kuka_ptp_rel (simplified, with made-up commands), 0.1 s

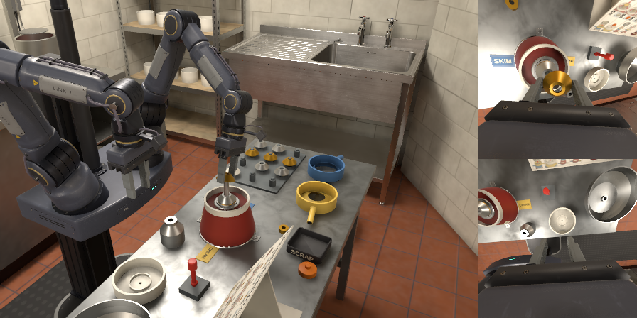R joints 3 6 14 100 -21 78 16, 402 -230 316, 0 0 -100, 1 -100 0, 40. L joints -25 30 -14 99 9 51 8, 472 61 202, 0 -34 -94, 0 -94 34, 57. Torso joints 494. Base. Camera 977 -809 839, -41 77 -50, 88 47 -1

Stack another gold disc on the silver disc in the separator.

R: PTP_REL {A1 0.00, A2 0.05, A3 0.00, A4 -0.04, A5 -0.01, A6 0.01, A7 0.00}
L: PTP_REL {A1 0.66, A2 0.83, A3 0.19, A4 0.68, A5 0.30, A6 -1.48, A7 -0.75}
L: GRIP(52.3)
